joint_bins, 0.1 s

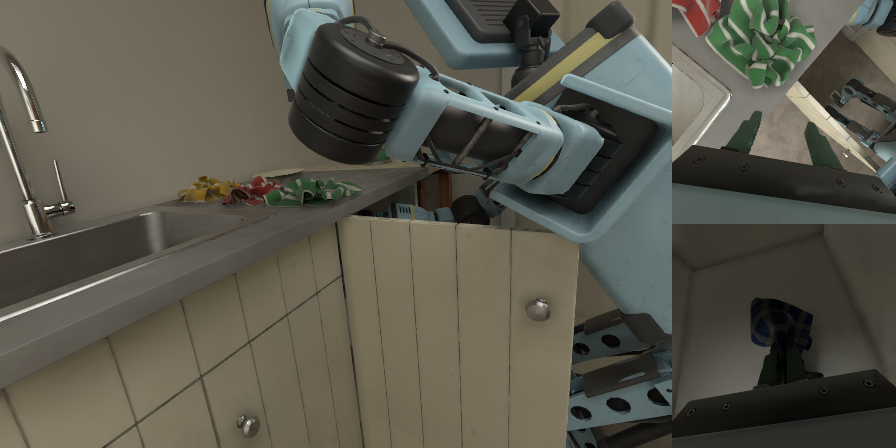R joints 79 -4 -36 57 -3 -60 37, 734 -62 615, 67 0 -74, 0 -100 0, 8. L joints 156 62 -81 108 -61 103 172, 441 286 1048, 14 -23 -96, -88 -47 -2, 61. Torso joints 256. Base. Camera 58 819 1064, 57 -78 -26, -82 -56 -12

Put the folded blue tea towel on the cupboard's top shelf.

128 128 128 128 128 128 128 12 127 128 128 128 128 128 128 141 128 128 128 128
